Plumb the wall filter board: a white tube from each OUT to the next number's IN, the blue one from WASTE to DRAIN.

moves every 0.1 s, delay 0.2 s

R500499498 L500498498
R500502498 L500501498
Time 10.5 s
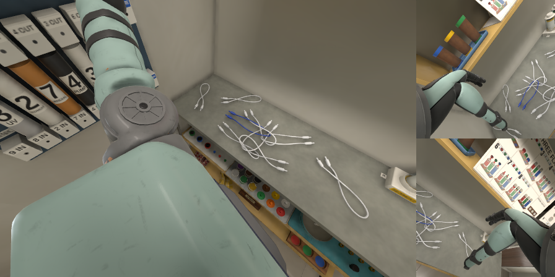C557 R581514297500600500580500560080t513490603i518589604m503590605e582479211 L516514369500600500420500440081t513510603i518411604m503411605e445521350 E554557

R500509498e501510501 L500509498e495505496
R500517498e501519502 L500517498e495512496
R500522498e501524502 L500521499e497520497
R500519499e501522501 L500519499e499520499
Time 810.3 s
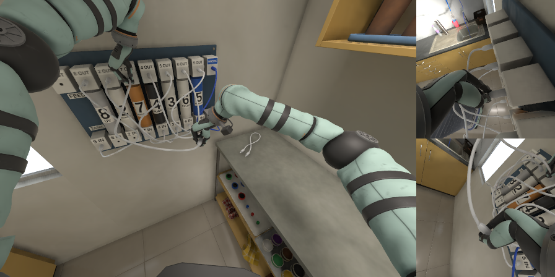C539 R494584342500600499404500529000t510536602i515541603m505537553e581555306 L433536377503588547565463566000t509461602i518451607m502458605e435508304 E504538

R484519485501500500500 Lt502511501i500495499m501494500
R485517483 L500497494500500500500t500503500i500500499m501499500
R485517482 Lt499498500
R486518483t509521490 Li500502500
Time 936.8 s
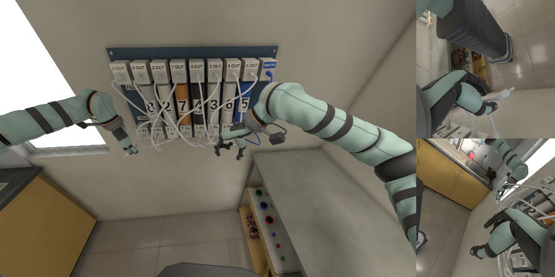C539 R517576322498600492403500526032t512508604i513569605m506537562e604556294 L422597352484587546435456561025t512479604i518442606m503441605e384544284 E504538

hold
hold
hold
L500502500499501500500
L500506502
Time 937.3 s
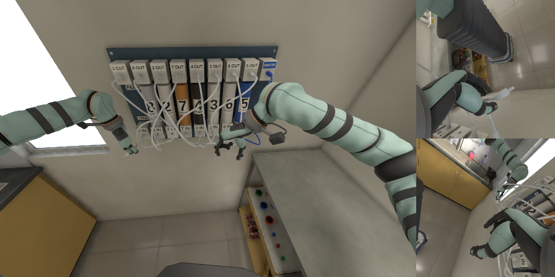C539 R517576322498600492403500526032t512508604i513569605m506537562e604556294 L422597352485587546434456562025t512479604i518442606m503441605e384544284 E504538

L500507503
L500506504
hold
hold
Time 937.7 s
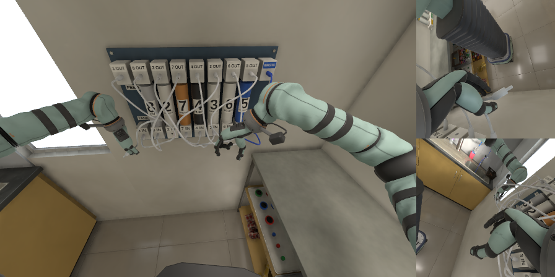C539 R517576322498600492403500526032t512508604i513569605m506537562e604556294 L422600353485588545435457563025t512479604i518442606m503441605e385545285 E504538

Lt500498500i500505499m500502500
Lt500495500i500507499m500504500
Lm500504500
Lt500496500i500504500m500504500
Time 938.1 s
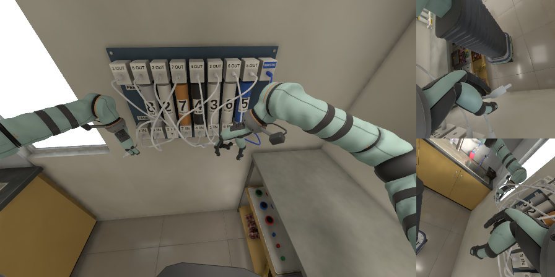C539 R517576322498600492403500526032t512508604i513569605m506537562e604556294 L422601354485588545435457563024t512479604i517443606m503442605e385546285 E504538

L501499499t500496500i500504500m500504500
Lt500496500m500504500
Lt500496500i500504500m500505500
Lt500496500i500504500m500505500
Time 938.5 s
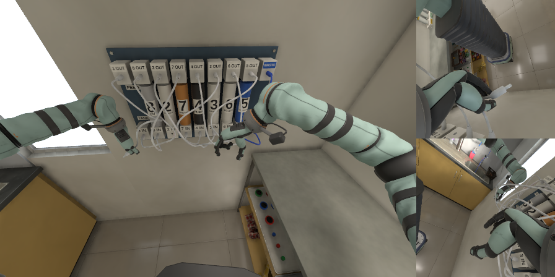C539 R517576322498600492403500526032t512508604i513569605m506537562e604556294 L422601354485588545435457563013t513474604i517450605m503447605e385546286 E504538

Lt500501500i500499500m500505500
Li500499500m500505500
Lm500505500
Lm500505500
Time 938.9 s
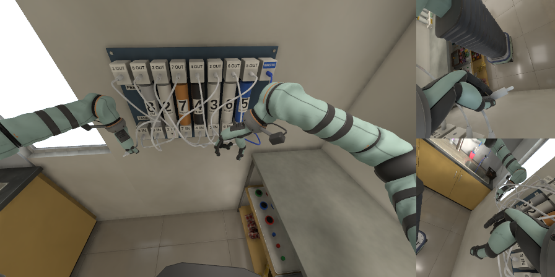C539 R517576322498600492403500526032t512508604i513569605m506537562e604556294 L422601354485588545435457563007t512472605i518452606m503452605e385546286 E504538

Lm500505500
Lm500506500
Lt501494499i500504499m500501499
Lt501488497i500508498m501502498
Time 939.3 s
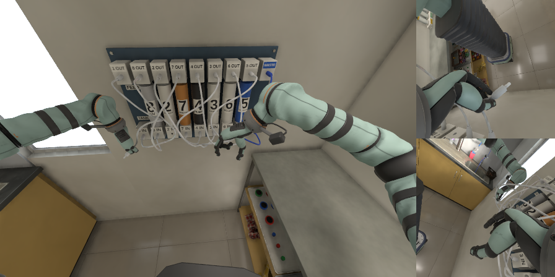C539 R517576322498600492403500526032t512508604i513569605m506537562e604556294 L422601354485588545435457563006t512473605i518451606m503458606e385546286 E504538

Lt502482494i499511496m501504496
Lt501490497i500506498m501503498
Lt501493498i500503499
hold
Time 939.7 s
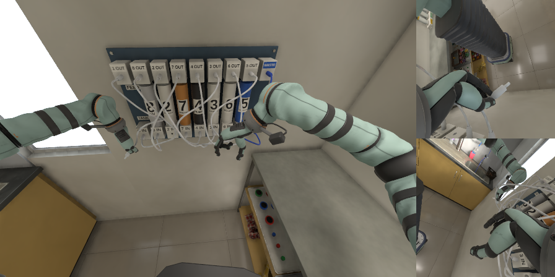C539 R517576322498600492403500526032t512508604i513569605m506537562e604556294 L422601354485588545435457563001t513470604i518454605m504459605e385546286 E504538

hold
hold
hold
hold
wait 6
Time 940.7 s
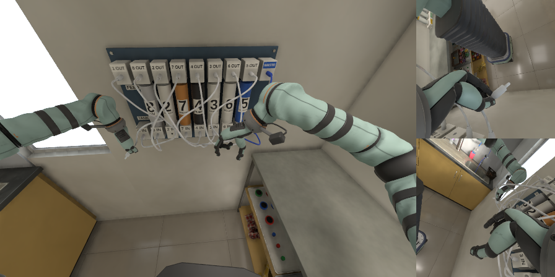C539 R517576322498600492403500526032t512508604i513569605m506537562e604556294 L422601354485588545435457563002t513470604i518454605m504458605e385546286 E504538

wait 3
L500501492508504493500
L499503484516507487500
L499504480520508485500
L499504481520509484500
L500504482519509484500
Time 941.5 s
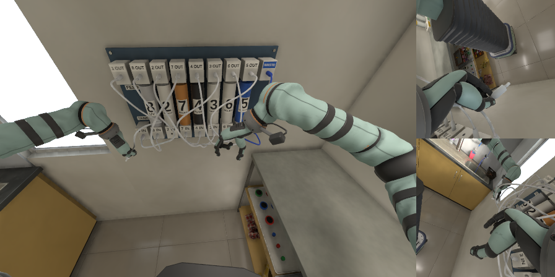C540 R517576322498600492403500526032t512508604i513569605m506537562e604556294 L422602350499581559434455560002t513470604i518454605m504458605e379547277 E504538

L501505483520508484500
L501505483520508485500
L501505484520509485500
L501506485520508485500t500492497i499505498
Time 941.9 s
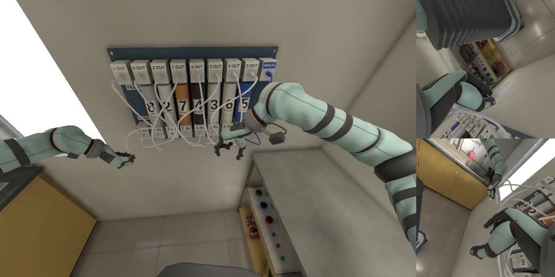C539 R517576323498600492403500526032t512508604i513569605m506537562e605556294 L423604344525556579430454555002t513470604i518454605m504458605e372546261 E504538

L502506486521507486500t501491497
L507506489522505488500t501490497i500506498m500504498
L511507493523503490500t501489497
L515508497524501492500t501488496i500507497m500505498
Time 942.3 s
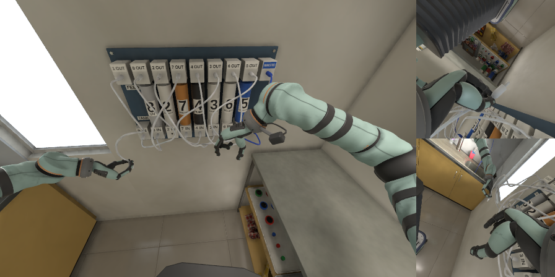C539 R517576323498600492403500526032t512508604i513569605m506537562e604556294 L424606339543523587426453549001t513470604i517454605m504458605e369549250 E504538

L519508500525499494500t501487495i499508497
L520508501526498494500t501486495i499509497m500506497e512561486
L520508501526498494500t501485494i499510496e520564487
L521507501525498494500t501483494m500506497e527564489
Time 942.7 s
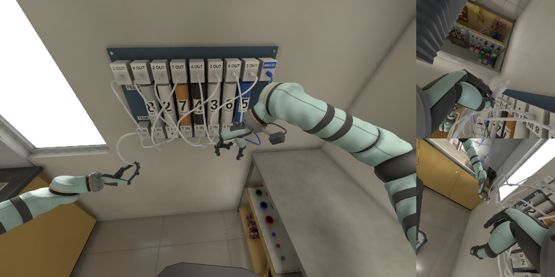C539 R517576323498600492403500526032t512508604i513569605m506537562e605556294 L431609338544485589421447530001t513469604i518454605m504459606e370570243 E504538

L521507502525498494500t501482493i499511495m500507496e533559493
L522507505525498494500
L524505508524497494500
L526503513522496494500
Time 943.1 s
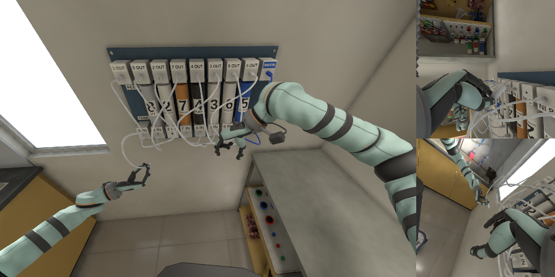C539 R517576323498600492403500526032t512508604i513569605m506537562e604556294 L440611340538448577415447507000t513469604i518454605m503459606e381598239 E504538

L528501518521496495500
L530499522520495495500
L530497525519495494500
L526494525517496495500
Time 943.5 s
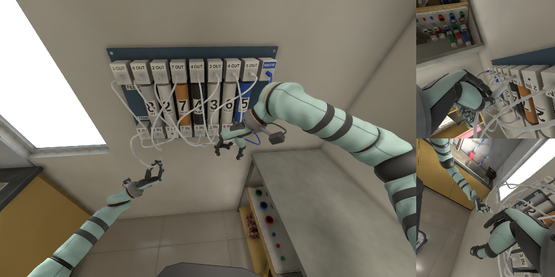C539 R517576323498600492403500526032t512508604i513569605m506537562e604556294 L451612346529423556411456485000t513469604i518454605m503460605e400616245 E504538

L520491525515496496500
L511487525513497498500
L503484524509499500500
L499487521501500500500
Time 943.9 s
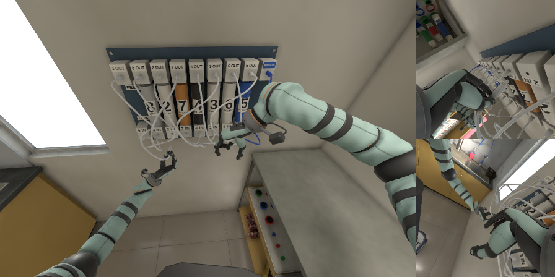C539 R517576323498600492403500526032t512508604i513569605m506537562e604556294 L460609357520409536410469470000t513469604i518454605m503460605e418621261 E504538

L498492517495500500500
L498495510494500500500
L499496504496499500500
L500497502
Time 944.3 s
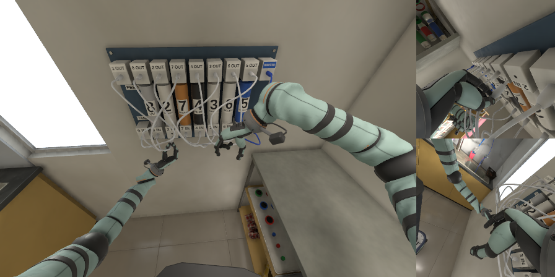C539 R517576322498600492403500526032t512508604i513569605m506537562e604556294 L460605366520409535410469470000t513469604i518454605m503460605e421618271 E504538

L501498501499500500500
hold
hold
hold
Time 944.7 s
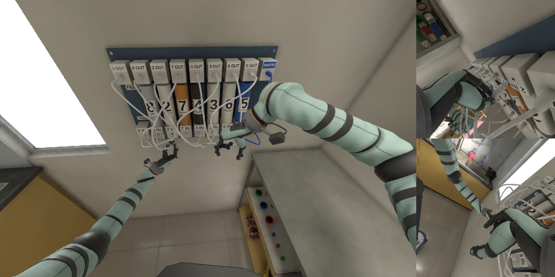C539 R517576323498600492403500526032t512508604i513569605m506537562e604556294 L460605368519410538410468471000t513469604i518454605m503460605e421617272 E504538

hold
L500498498
L499497500
L497495502
L496495504
L498497504
L499500504502500500500
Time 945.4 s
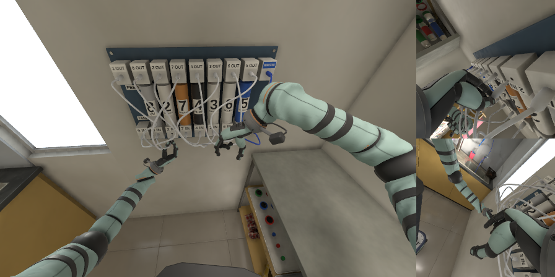C539 R517576323498600492403500526032t512508604i513569605m506537562e604556294 L459604368519410538410468471000t513469604i518454605m503460605e420617272 E504538

L500501503504499500500
L501501503506499500500
L501501504507499501500
L501501503505499501500
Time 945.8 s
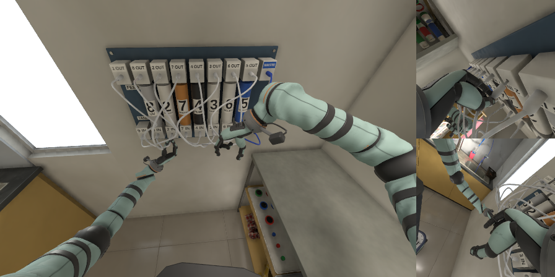C539 R517576323498600492403500526032t512508604i513569605m506537562e604556294 L459604371519409536410469469000t513469604i518454605m503460605e422615275 E504538

hold
hold
hold
L500498504500499500500t503471485i499519490m501510494
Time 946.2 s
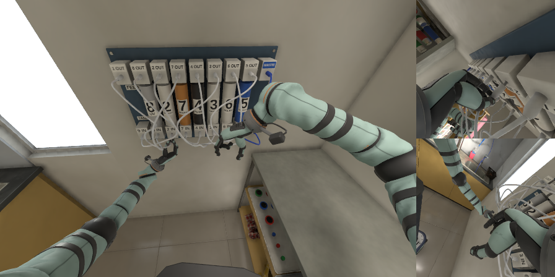C539 R517576323498600492403500526032t512508604i513569605m506537562e604556294 L459605372520407529411470466000t513469604i517454605m503460605e424613280 E504538

L501499508t507458470i498529481m502515489
L500499510500499500500t508455465i498532478m502517488
L500499510
L499499510
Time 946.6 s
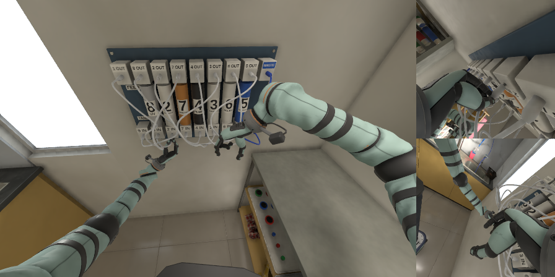C539 R517576323498600493403500526032t512508604i513569605m506537562e604556295 L459606374520406529411471465000t513468604i517454605m504461604e426612283 E504538

L498499512t509455465i498533478
L498499513m502516489
L498498514t509455464i498533477m502517489
L498499511t509454464i498533477
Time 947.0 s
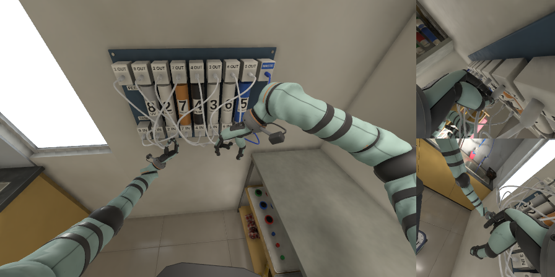C539 R517576324498600493403500526032t512508604i513569605m506537562e604556297 L459606377519406529411471465000t513468604i517455605m503462604e428609289 E504538

hold
L497499510
L496499510i498533476
hold
hold
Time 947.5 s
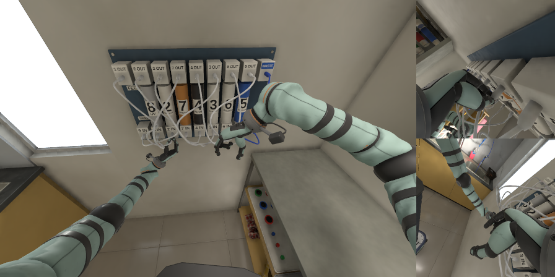C539 R517576324498600493403500526032t512508604i513569605m506537562e604556297 L458606378520406529411471465000t513469604i517455605m504463604e428608291 E504538

hold
L498499506
L499498501
L500498499
L500498498t508454465i498533477
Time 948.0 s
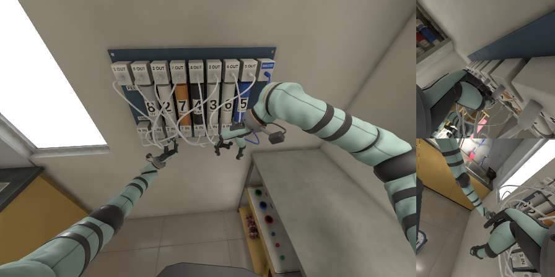C539 R517576323498600493403500526032t512508604i513569605m506537562e604556296 L458605377520406529411470465000t513469604i517455605m504463605e428609289 E504538

Lt506462476i499524485m501508493
Lt501487495i500504497m500492499
Lt500509501i501489500m500482501
Lt500513501i501487500m500481501
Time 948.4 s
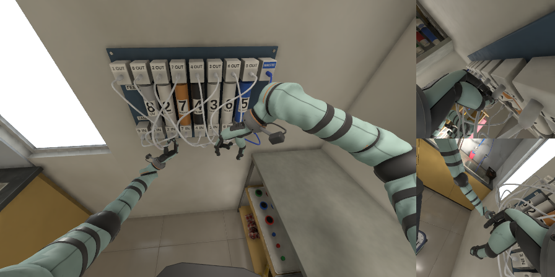C539 R517576323498600492403500526032t512508604i513569605m506537562e604556294 L459605375519406530411471465000t513468604i517454605m503462605e426611284 E504538

L501499499t499514500i500487500m500484500
Lt500508500i500494500m500493500
Lt500502500i500499500m500499500
L499500497t500499500
